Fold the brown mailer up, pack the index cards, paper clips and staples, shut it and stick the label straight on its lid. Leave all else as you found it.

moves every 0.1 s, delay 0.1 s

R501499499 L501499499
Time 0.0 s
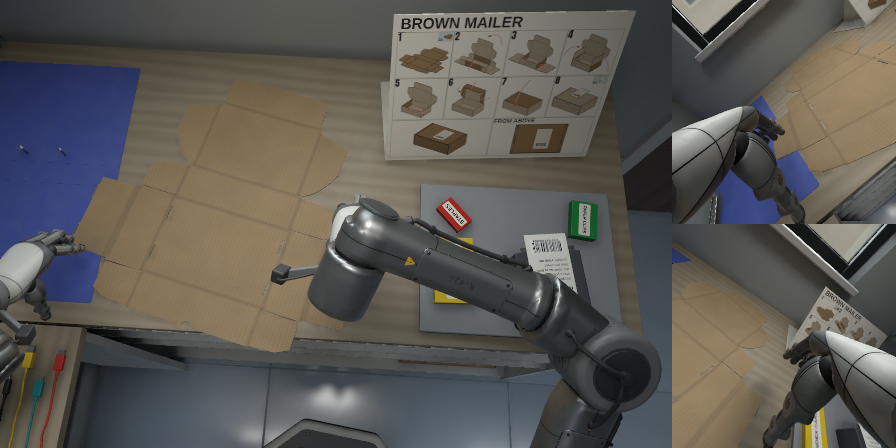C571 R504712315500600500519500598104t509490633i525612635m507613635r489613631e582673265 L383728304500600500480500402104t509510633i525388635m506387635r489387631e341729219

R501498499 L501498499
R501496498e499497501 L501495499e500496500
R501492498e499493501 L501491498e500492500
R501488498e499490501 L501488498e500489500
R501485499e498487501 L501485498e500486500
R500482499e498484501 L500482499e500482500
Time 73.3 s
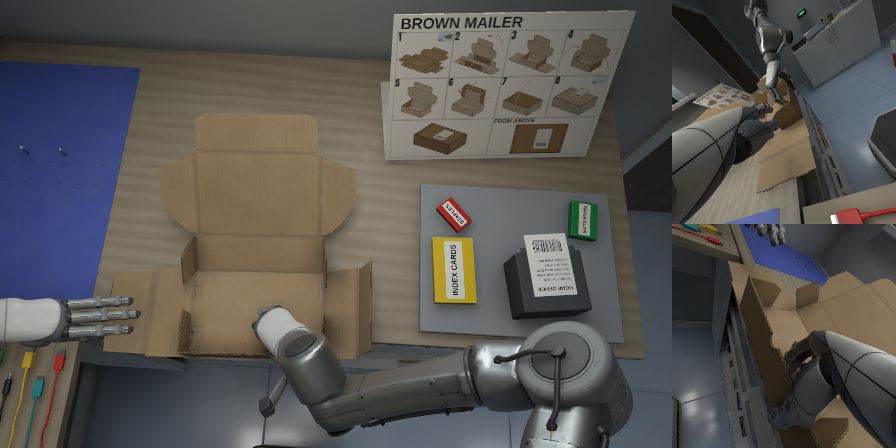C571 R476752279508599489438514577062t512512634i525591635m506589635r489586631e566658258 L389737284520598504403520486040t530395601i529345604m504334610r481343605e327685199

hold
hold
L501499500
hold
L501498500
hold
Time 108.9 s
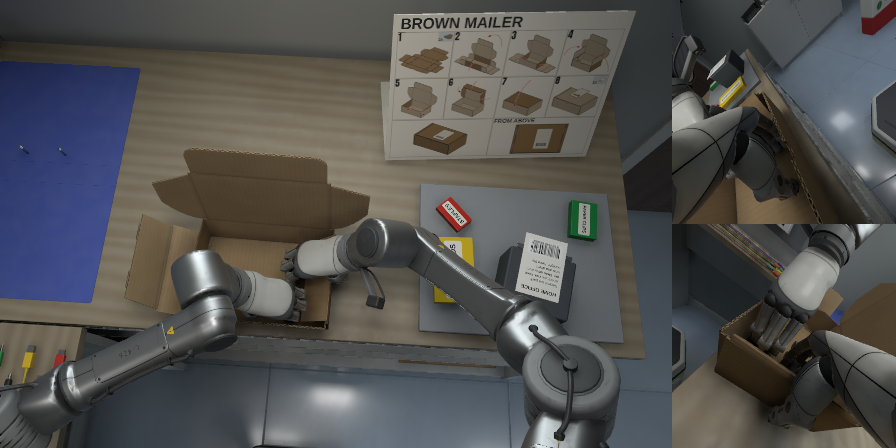C571 R491753311499600499400499509066t512510634i525594635m506591634r489592632e567665255 L469752296486599510401485508049t513482634i525418635m507417635r489415631e383703243

R498499501t500501500i500502500 Li501491501
R499495501i500495501m500497501r500498500 Lm500498501
R499490500m500495501
R500485499i500494500
R501482499m500495500
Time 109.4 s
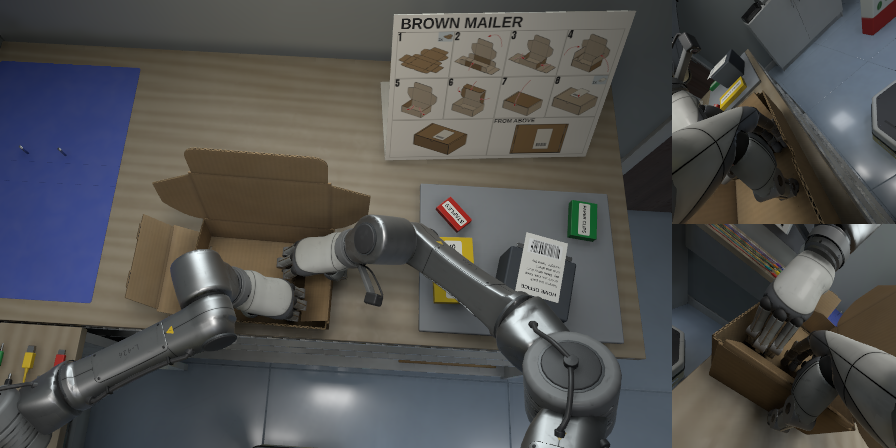C571 R491751312500600500400500509070t512509633i525596636m506596635r489591632e567664256 L469751296486599510401485508050t513482634i525417635m507416635r489415631e383703243

R500486499i500496500
Rt500504500i500499500m500499500 Li500492500
Rt501511500i500495500m500499500
Rt501517499i500492500m500497500r500496500
Rt500500501i500499500m500499500r500499500 Li500492501m499499500
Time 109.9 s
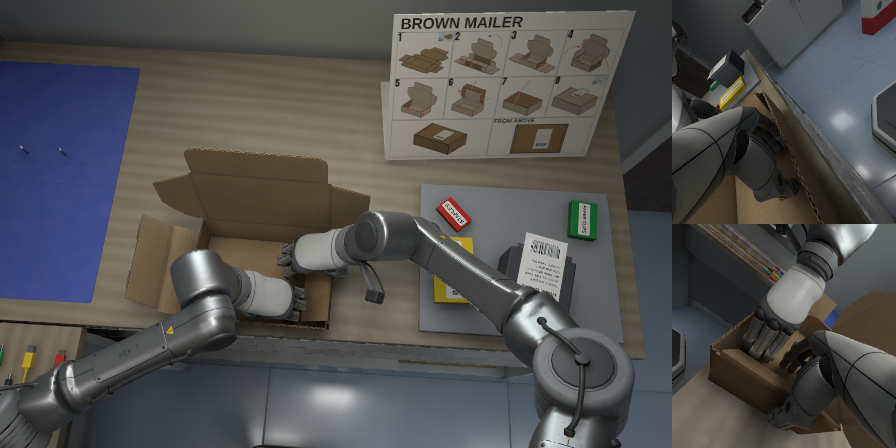C571 R491746312500600500400500509062t512512634i525589635m506591635r489591632e569660256 L469752296486599510401485508050t513482634i525416635m507416636r489415631e383703243

R499496498t500498500i500499500m500497500r500497500
R498494496i500497500m500495500r500495500
R500495497i500495500
R502497498i500495500m500495500r500495500
R504499499i500495500m500495500r500495500
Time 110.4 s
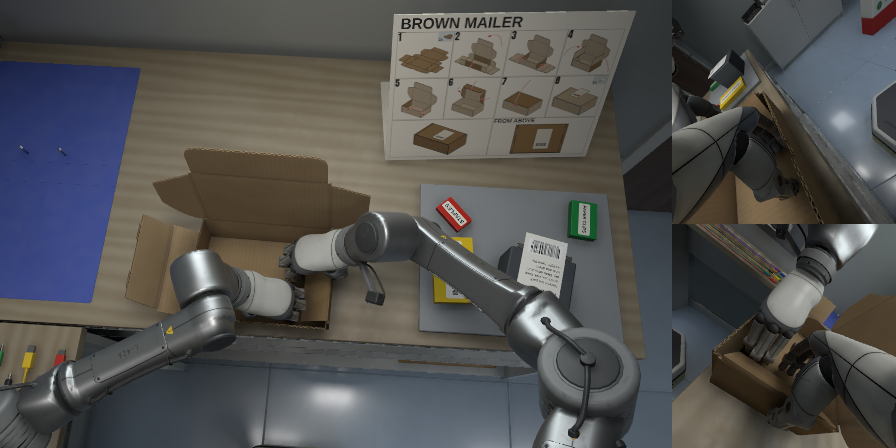C571 R491745311500600500400500509057t512511634i525584635m506585635r489584632e570659256 L469751296486599510401486508050t513482634i524416636m506416636r489415631e383703243

R504500499i500495500m500495500r500495500 Li501492501
R503501499500500499500i500495500m500495500r500494500 Li501493500m501499499
R502502499500499498500i500495500m500495500r500494500
R502503499500499498500i500495500m500495500r500494500 Li501495500
R502504499500500498500i500495500m500495500r500494500 Li501496500
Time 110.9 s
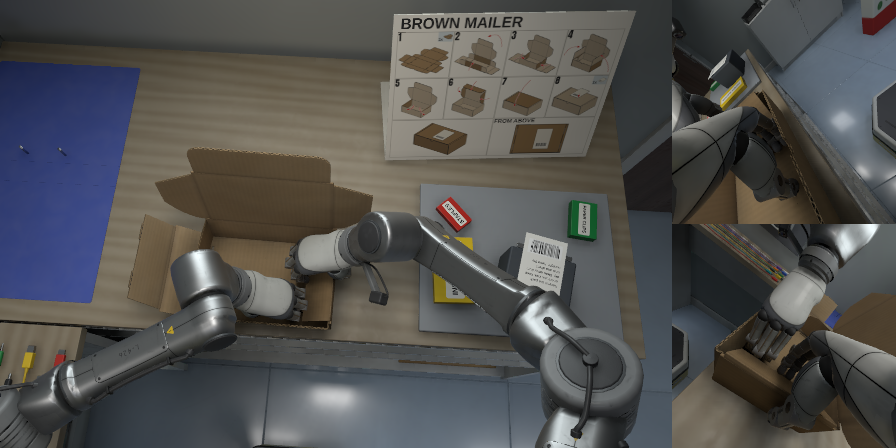C571 R493745311501600499400501508049t512512634i525577635m506578635r489577632e570658256 L470751296486599510401486507051t513482634i525413635m507416635r489415631e383703243

R503504499500500497500t500505500i500498500m500499500 Li501497501m500501501
R503505499500500497500t501510500i500497499m500499499 Li501498501
R503505499t501511500i500495499m500498499
R504506498t500508499m500497499r500498499 Li501499500
R504506498t500506499i499494499m500496500
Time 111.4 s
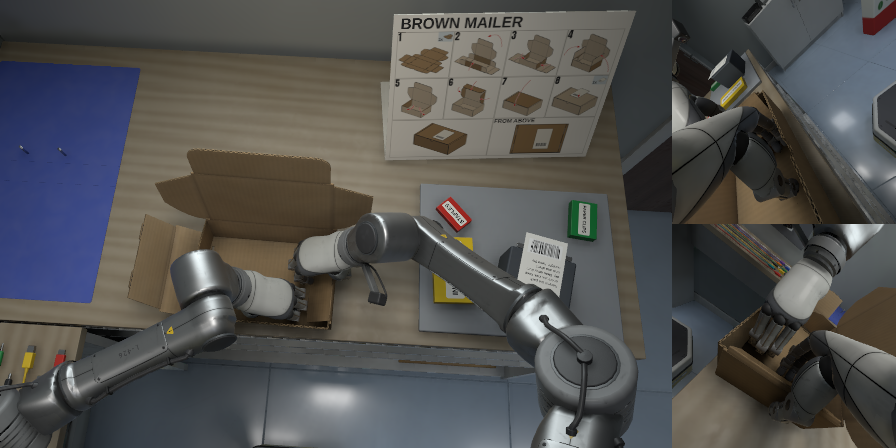C571 R494748311505600499400505508039t513519634i525573635m506575635r489571632e569658257 L470751296487599510401486507051t513482634i525413636m507416636r489415631e383703243

R504506498t500504500 Li501500500
R505506498500500500500t499503500
R506505498500500501500t499503500 Li501501500
R507505499500500501500t499502499
R507505499500500501500t499502499i500495499 Li500503500
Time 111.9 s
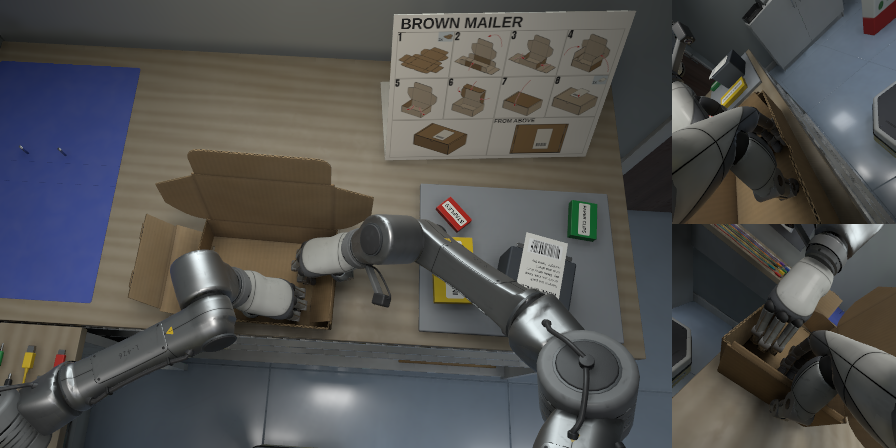C571 R495748310503600500400503508035t514522634i524572635m506573635r489570631e570660256 L470751296487599510401486507051t513482634i525413636m507416636r489415631e383703243

R507505499500500502500t499502499
R506505498t499502500 Li500504500
R505505498500501501500t498501500 Li500504500
R504505499t498501500 Li500504500
Rt498501500m500498499 Li500505500
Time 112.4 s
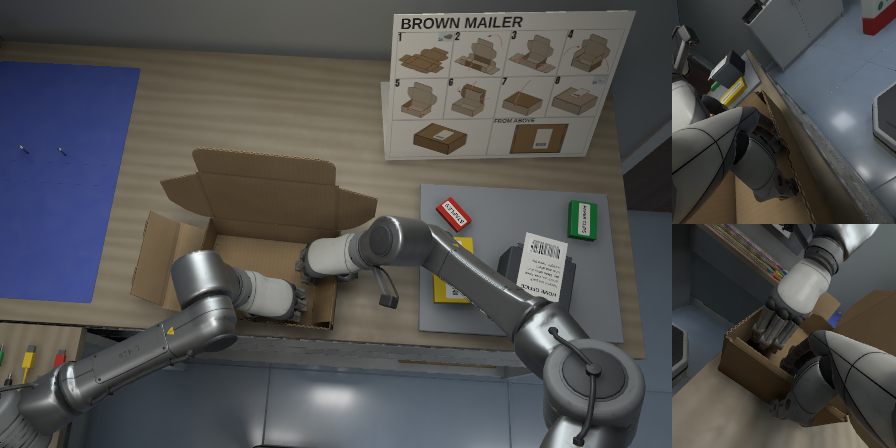C571 R496749310499600500400499509034t514522633i525572635m506573635r489570631e572662254 L470751296487599510401486507051t513482634i525414635m507416636r489415631e383703243

Rt498501500
Rt498502500
Rt498502500
Rt498501500 Li500504500
Rt498501499
Rt498501500i499496500
R503503498t499501500i500498500m500499500 Li500504499
Rt500500501i500500499m500501500r500501500
R502502499500501499500t500499500i500501500
R501501498m500501500r500501500 L498501500
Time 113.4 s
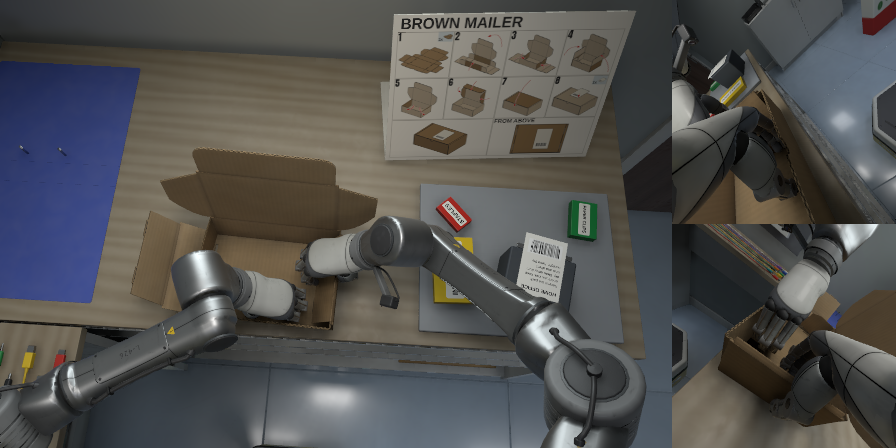C571 R496749310499600500400499509036t514522634i525574635m506574635r489571631e572662253 L470752296486599510401486507049t513482634i525418635m507416636r489415631e383703243

R500501498500501499500 L497492500
R499500499i500499500 L498479501i500501501
Rt500501500 L508466498499497503500i500498501
R499499499500501500500t500502500 L521459494498494505500i500497501
L531456492497492506500e534489521
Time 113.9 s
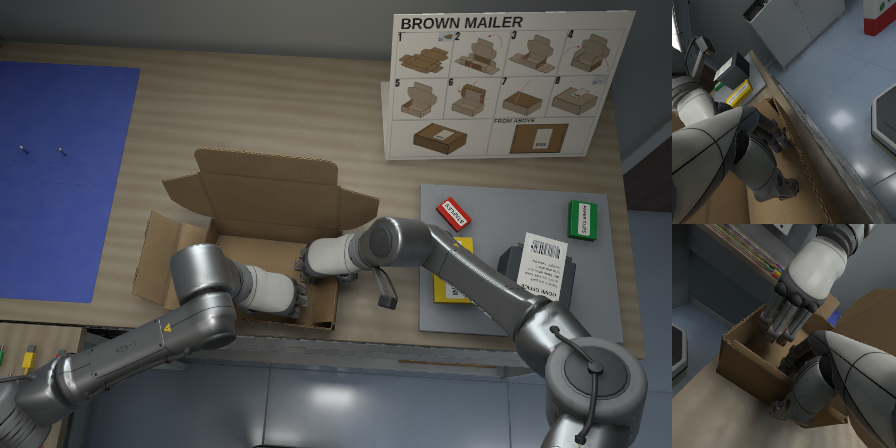C571 R496749310500600500401500510039t514520634i525575635m506575635r489572631e572661254 L471742296483598508402483505049t513482634i525418636m507416636r489415631e384701246

Rt501504500 L535458491497492507500
L536471492498495505500
Ri500499499 L535488494499497503500
Rt501504499 L523502496
L510510498
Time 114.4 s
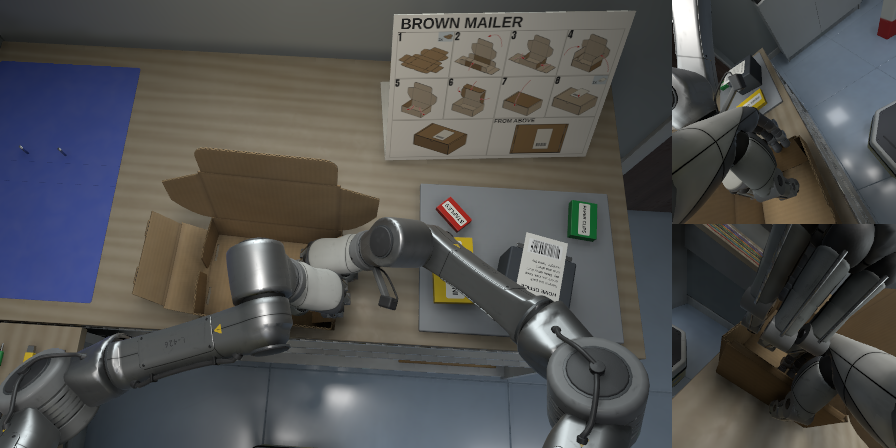C571 R496749310499600500401499511038t514521634i525575635m506575635r489572631e573661254 L490728292474596503404474496049t513482634i525417636m507416636r489415631e402695255

L500512499500500499500
Ri500498500 L497509499
L496507499
Rt501505500 L497508499i500498500
L497509499i500496500
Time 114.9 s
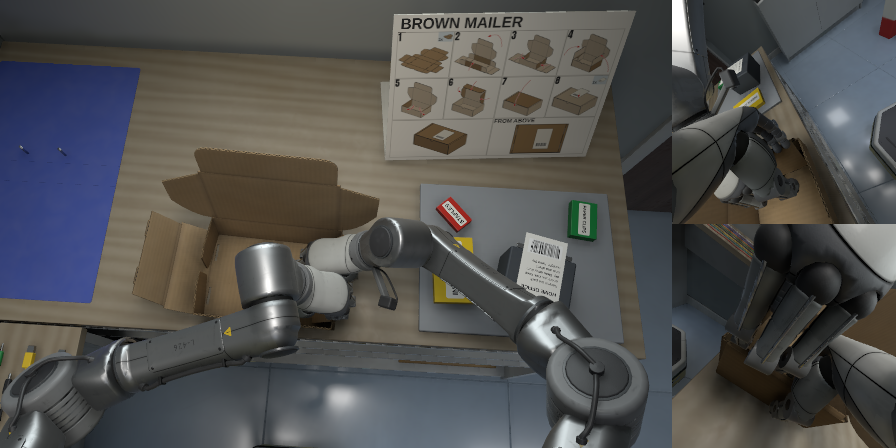C571 R496749310500600500401500511038t514521634i525575635m506575635r489572631e573661253 L491732292475597502403475495048t513482634i525419636m507417635r489415631e404697253

Rm500500499 L496511499
R499500499t501505499 Li500493500m500496501
L497509499i500491501m500495502
Rt501506499m500500501 Li501490501m500493502
Rm500500501 Li501489501m500492503
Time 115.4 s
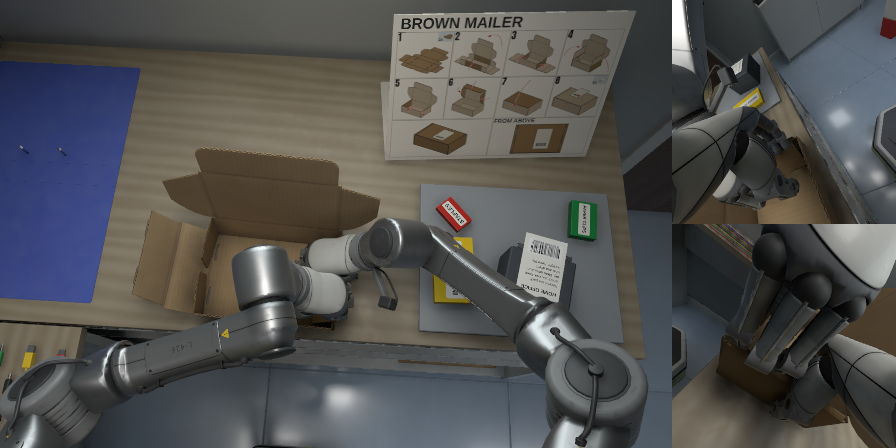C571 R496749310500600500401500511038t514521634i525574635m506575634r489572631e572661254 L490733292476597503403477496045t513482634i524421635m507421634r489415631e403697253

Li501489501m500492503
Li501488501m500491503
Rt501507499i499499500 Li501488501
Lm499491502
Li501491500
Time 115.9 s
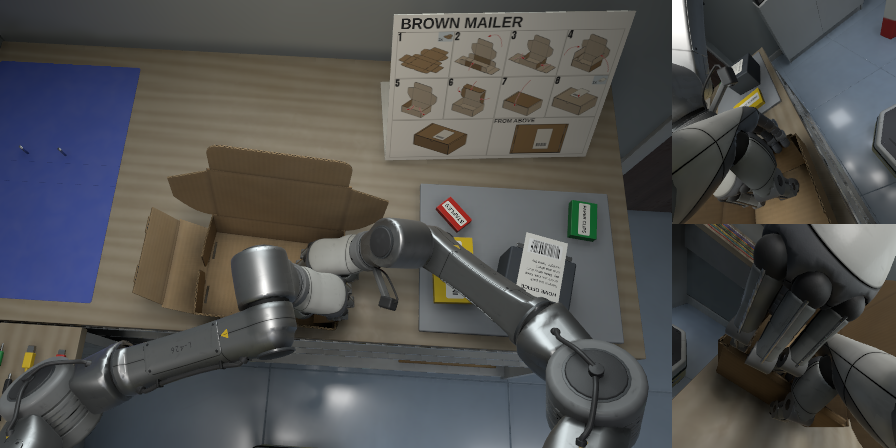C571 R496749310500600500401500511038t514520634i525574635m506575635r489572631e572661253 L490733292477597503403477496049t513482634i525416636m507417635r489415631e402698252

Rt501508499i500499500
Rt502509499 Li500496500
Li500498500m500497501
Li500499500m500498501
R498499499t501508499i500501500m500502500r500502500 L498504499i501500500
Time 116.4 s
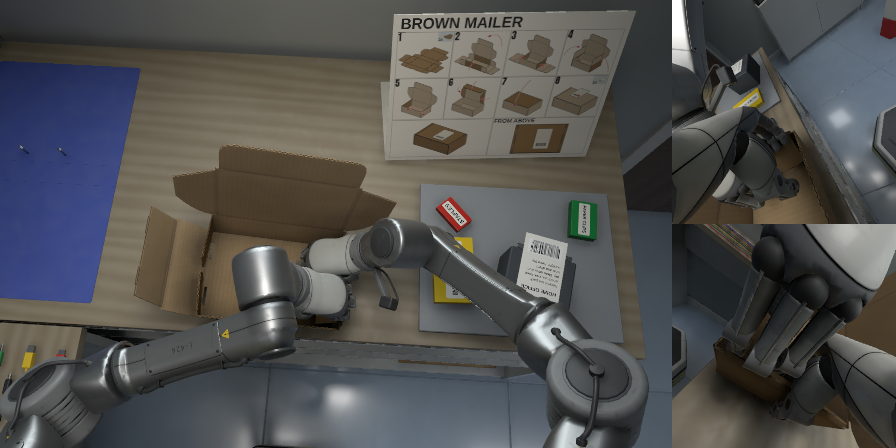C571 R496749310499600500401499511038t514520634i525574635m506575635r489572631e573662253 L490734292477597503403477496053t513482634i525412636m506414636r489415631e402698252

R498499499500499499500i500502500r500503500 L498500499i500501500m500498501
R497498499t501507499 L498495499i500501500m500498501
R497498500500499500500i501501500 L499491499i500501500m500498501
R497498500500499500500 L500488499500499501500i500502500
R498498499t501505499 L501487499500498501500i500502500
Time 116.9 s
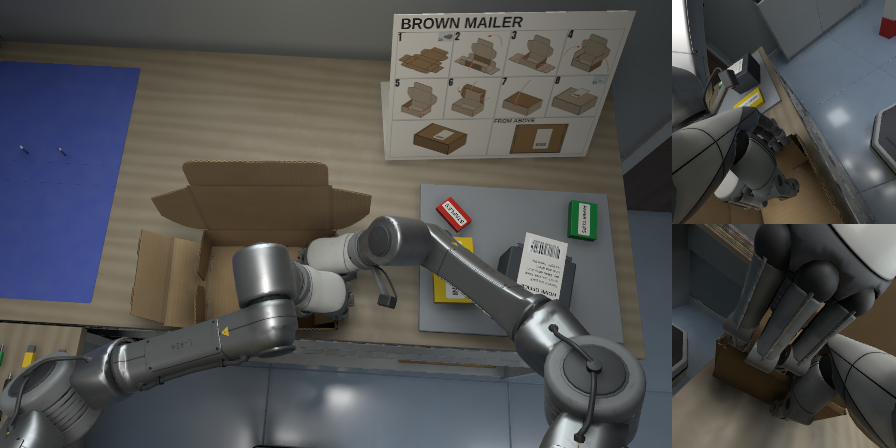C571 R496749311500600500400500509039t514522634i525576635m506578635r489576631e572661254 L490732292475597503403475495052t513482634i525414636m506414637r489415631e403697253

R498498499500499500500t501504499m500499499 L500488499i500502500m500502499
Rt501503499i499499500r500498499 L500493499500499500500
Rt500502500r500497499 Li500501500m500502499
Rt500501500m500498500
Rt500501500r500497500
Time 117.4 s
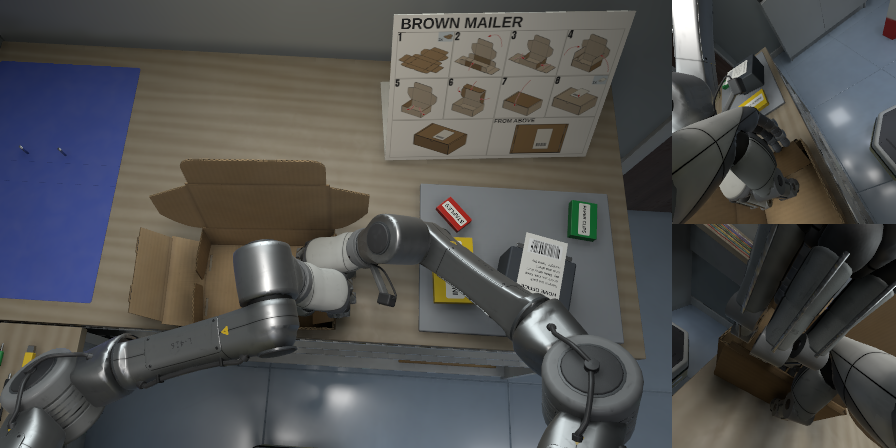C571 R495749311499600499400499508038t514523633i525577635m506578634r489576631e571661254 L490728292474597502403475493051t513482634i525416636m506415636r489415631e404695255

Rt500501499m500499500
Rt500501500 L501500499500499500500
R499498499500499499500t500501500 L508504499500495500500
R500499499500498499500t500501500r500498500 L513507500500493500500e510499502
R500499499500498500500t500501500 L509507499e505498502
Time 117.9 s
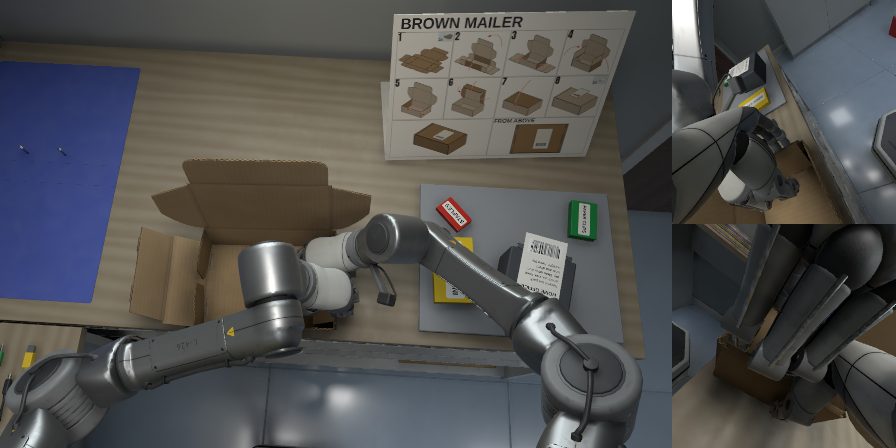C571 R495749311500600499400500507039t514521634i525576635m506577635r489574631e571661254 L493729292474597500404474489050t513482634i525416636m506416636r489415631e405696254

R500499500500498500500 L501507499
R499499500500498500500r500498499 L496506499
R499499499500498500500t500501500 L494504499
R499499499500498500500 L494504499m500502500
R499500500500498500500t500499500 L495505499500499500500
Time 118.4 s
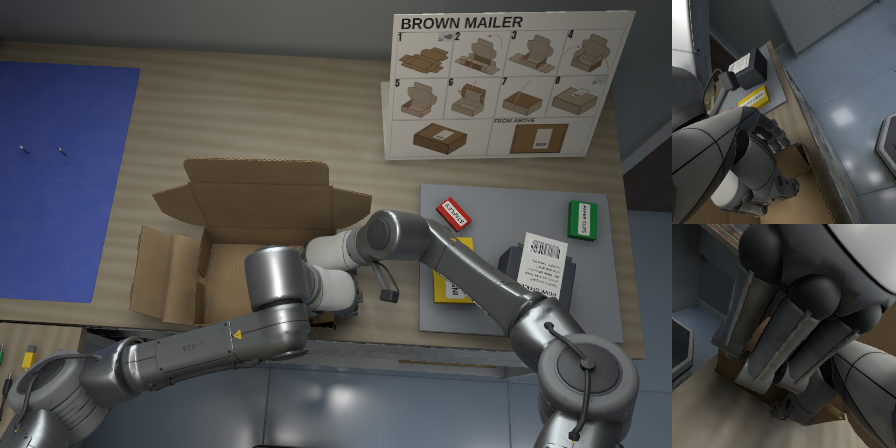C571 R496748311500600499400500503039t514521634i525577635m506577635r489573631e570662255 L493732292475597500404475487051t513482634i525416636m507414636r489415631e406696254

Rt500499500r500499500 L495506499m500504499
L495507499
Ri501499499r500500501 L495508499m500505499
L495509499
Li499501500r499497502
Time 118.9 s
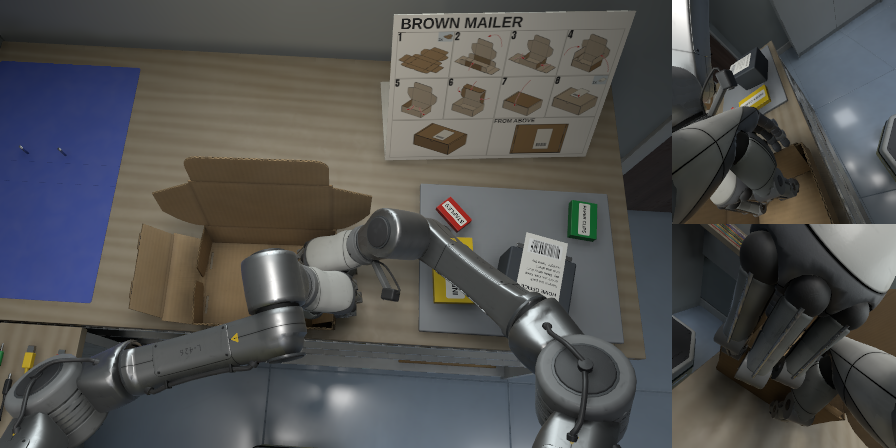C571 R496749311499600499400499501040t514520634i525576635m506576634r489573631e570662255 L493733292476597501404477486051t513482634i525416636m507415635r489418630e404697253

Rr500500499 Lm500505501
Rr500501499 Lr499496503
Lr499495503
hold
Ri499499501 Lm499505500r499493502
Li501500500r499493502
R499499500 Lr499492502
hold
Lr500491502
Lm500506499
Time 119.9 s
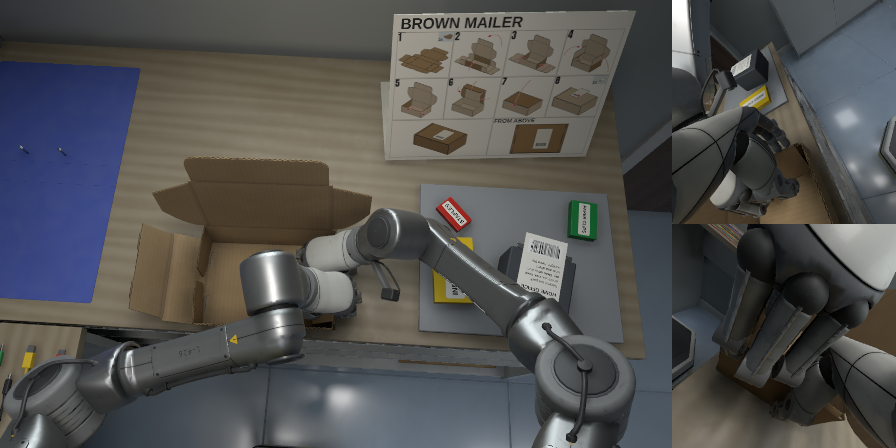C571 R496749311499600499400499502040t514520634i525576636m506576634r489574630e569662255 L493733292477597502404477486050t513482634i525416636m507415636r489418631e404697253

Lr500490502
Ri500499499 L495505500
L497501499r499489502
L498497499m499507499r499489502
L499494499i499500500m499508499
L499492499m499509498
L498493499m500510497
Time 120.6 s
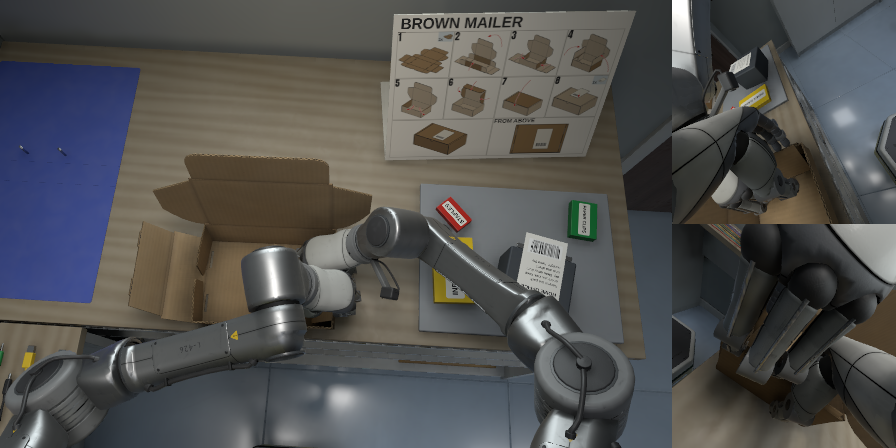C571 R495749311499600499400500502040t514520634i525577635m506576634r489574630e570662255 L493731292475597500404475486050t513482634i525416636m506416636r488411633e405696254

L497496499m500502499r500505499
Lm501496501r501508499
Rt500501500 Lm500494501r501507499
hold
Lm500498500
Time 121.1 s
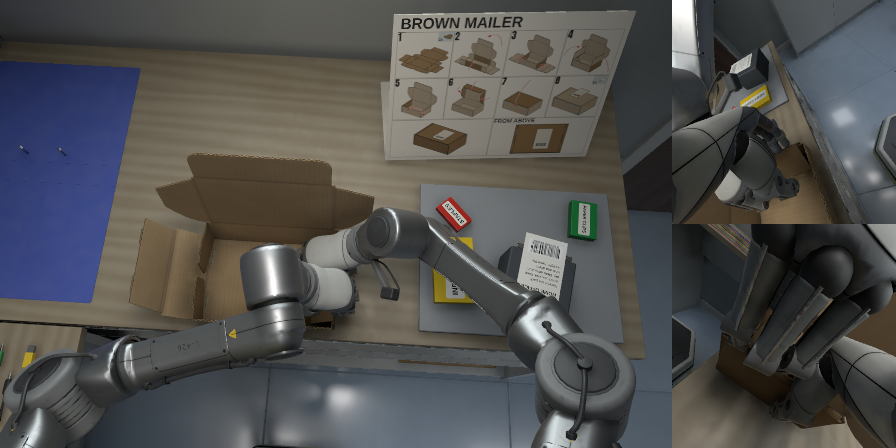C571 R495749311500600499400500502040t514520634i525576635m506576634r489574630e570662255 L492730292474597500404475486049t513482634i524416636m506417635r489415632e405696255

hold
hold
Ri500499501 L499501498
L499503498
Rt500501500 L498504499
L497504499
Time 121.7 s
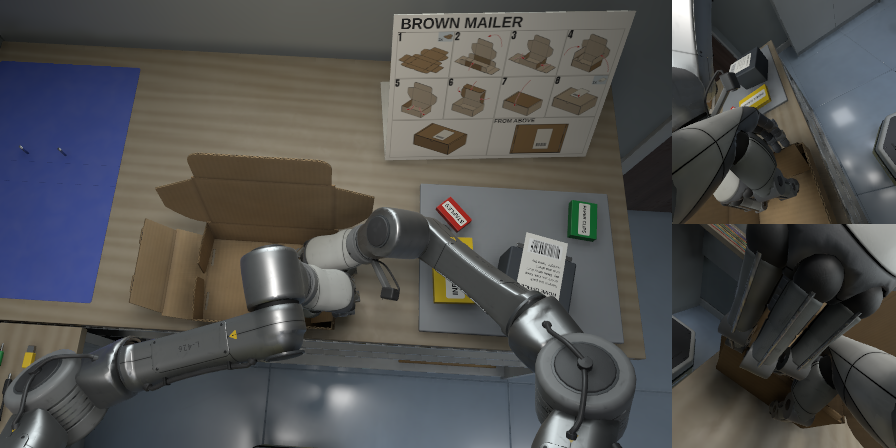C571 R495749311499600499400499502040t514520634i525576636m506576634r489574630e570662255 L492731292474597500404475486050t513482634i524416636m506416635r489415632e405696254

L496505499
Rt500501500 L496506499m500499501
Ri500499499 L495507499i501501500
Rt500501500 L495508499m500497502
L494510499
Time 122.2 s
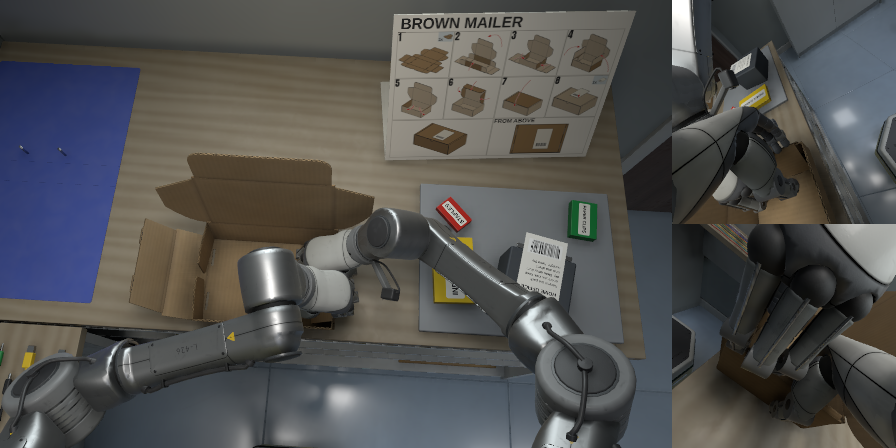C571 R496749311499600499400499502039t514521634i525576636m506576634r489574630e570662255 L492732292476597500404476486049t513482634i525416636m506419634r489415632e404697253

L494511499m500496503
L494511499m500495503
Lm500493504
hold
Lm500491504
hold
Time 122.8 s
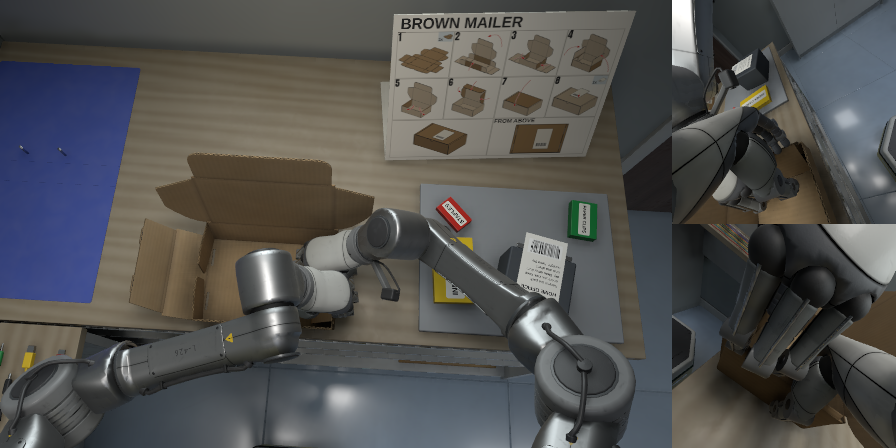C571 R496749311500600499400500502039t514521634i525576635m506576634r489574630e569662255 L492732292477597501404478486048t513482634i525416635m506420634r489415632e403697253

L494505500499502503500t499504500i500496500m500486504r500497500
L494497500499504504500t499507500i500491500m500480504r500493500
L484488501499503503500t498510500i499487500m500475503r500490500
L471480502t498511500i499486499m500473500r500489500
L463479504498496499500t498511499i500489499m500480497r500489499
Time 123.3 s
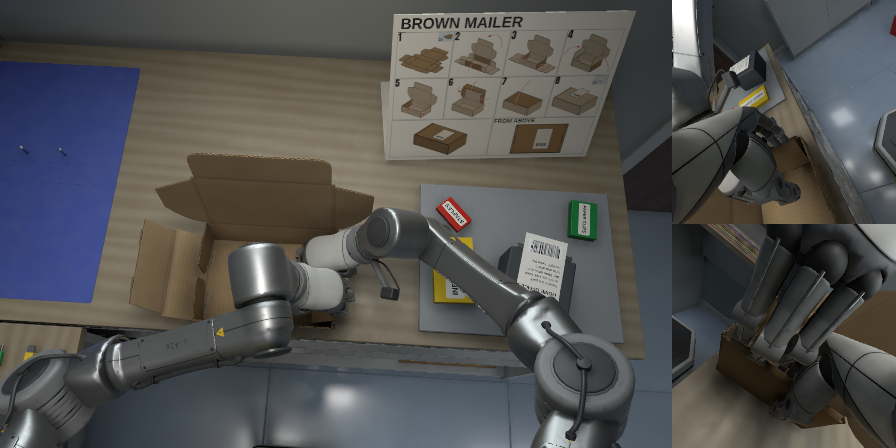C571 R495749311499600499400499502040t514520634i525576635m506576634r489574630e570662255 L487729293475597501404476490073t512490634i525405636m507399638r489407632e401696254

L461484505496489497500t498511499i500492500m500496498r500490499
L466490506495484496500t498511499i500493500r500490500
L472495506495483495500t498510499i500495501m500501500r500491500
Rt500502500 L476497507495482495500t499510498i500491498m500495499r500489499
L477497507496482495500t499510497i500490497m500491497r500489497
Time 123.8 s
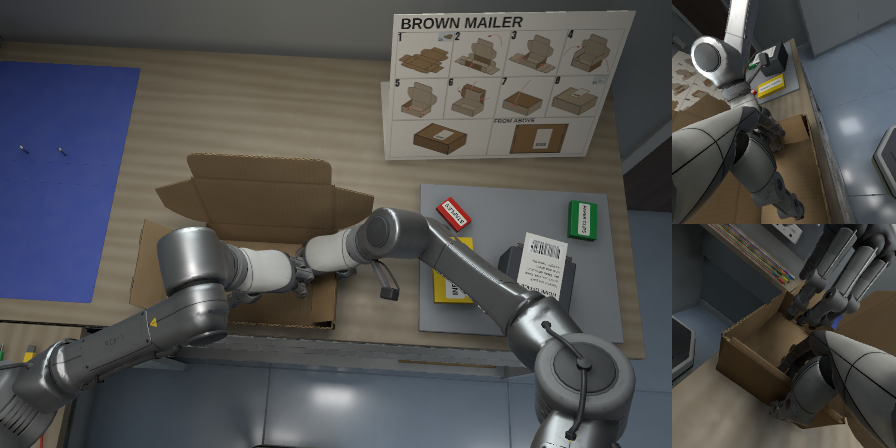C571 R495749311500600499400500502040t514520634i525576635m506576634r489574630e570662255 L472723296483598491406481472100t509506633i525391635m507390635r489392631e387697251

L477497506496483495500t499507497i500492496
L476498506495483495500i500496498
L476498506496483495500r500499499
Rt500502499 L477498506496483495500
L477498506496482495500
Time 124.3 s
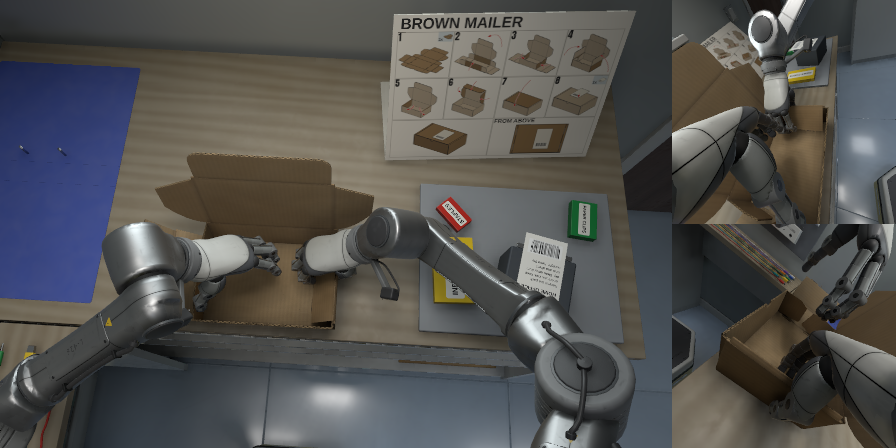C571 R495749311500600499400500502040t514520634i525576635m506576634r489574630e570662255 L459722299499598479420487441104t508516630i525381632m507381632r489381628e378701243

Rt500503499 L477497506496482495500
L477497505496483495500
L477498505496483494500e495508486
L477498505495483494500e496509486
L477498505495483495500
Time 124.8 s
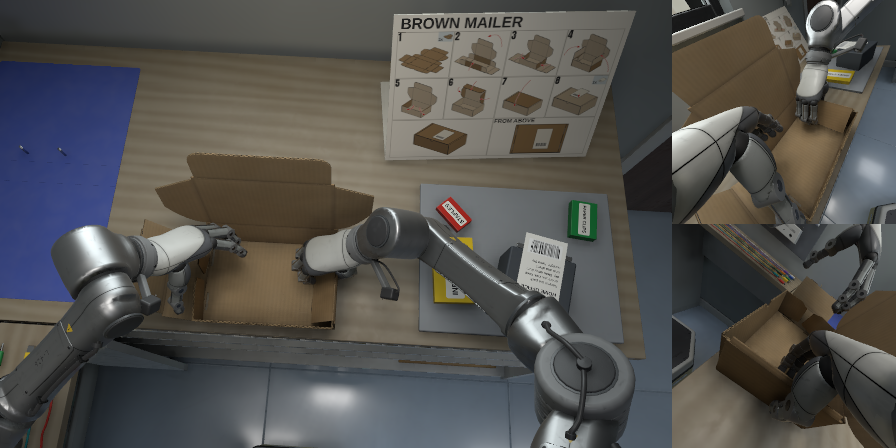C571 R495749311499600499400500502040t514521633i525576635m506576634r489574630e570662255 L448721303516595474440488421104t508516630i525381632m507381632r489381628e373705234

Rt500503500i500499500 L478498505496483495500
L480500505496483494500
L485503504497483493500
L492507502497483493500
Ri500499500 L498511499497484492500
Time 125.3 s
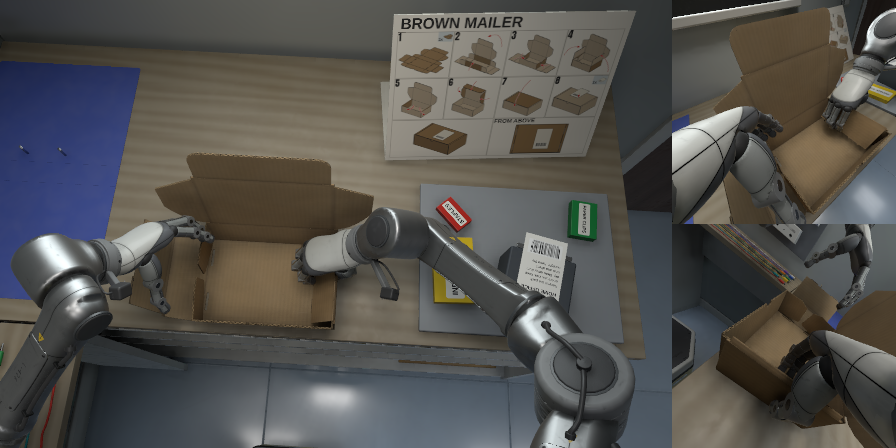C571 R495749311500600499400500502039t514521634i525576635m506576634r489574630e570662255 L438721306538589475469487406104t508516630i525381632m507381632r489381628e371710226

L503513499498485491500
L504511498499489493500
L502504498500495497500
L500500499
hold
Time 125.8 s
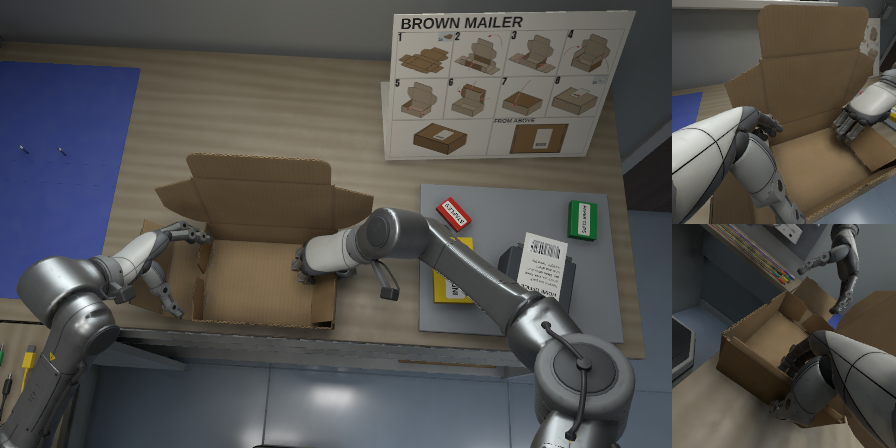C571 R495749311500600499400500502039t514521634i525576635m506576634r489574630e570662255 L439725306551584481486486402104t508516630i525381632m507381632r489381628e376716217

Rt500502500
hold
hold
L501499498
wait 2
L500505498
L500510497
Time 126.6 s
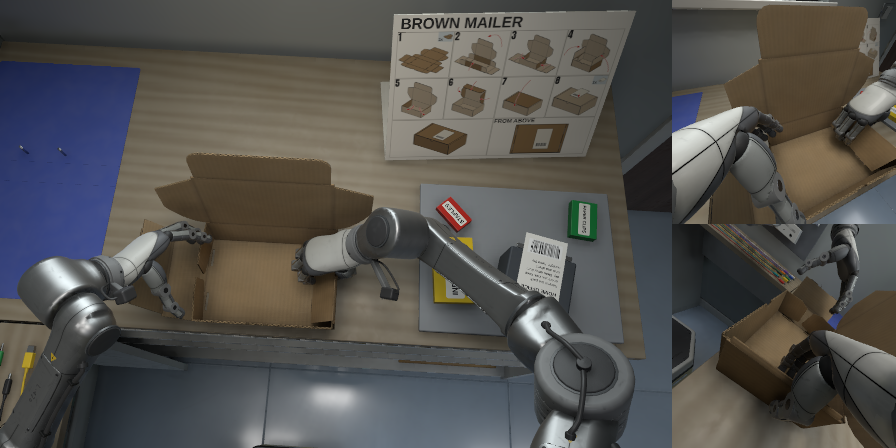C571 R495749311500600499400500502039t514521634i525576635m506576634r489574630e570662255 L440725306551584481486486402104t508516630i525381632m507381632r489381628e376716217

L499513496
L500513496501499500500
Ri499499501 L501512495
L501510494502499500500
L503509493503498501500
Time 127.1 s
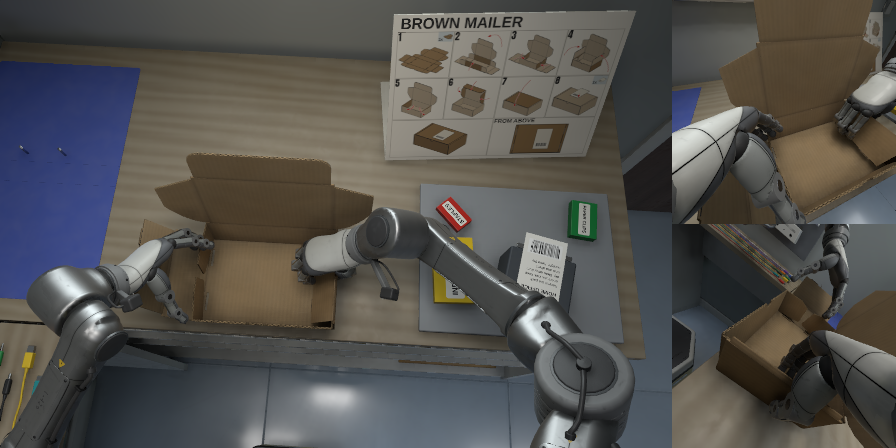C571 R495749311500600499400500502039t514521634i525576635m506576634r489574630e570662255 L440732305551584482487487402104t508516630i525381632m507381632r489381628e376718213

L504508491504497502500
Ri500498499 L506508492508496504500
L507511494511494506500m499501500
Ri501499499 L507512496512493508500
L508513498512494510500r500501500
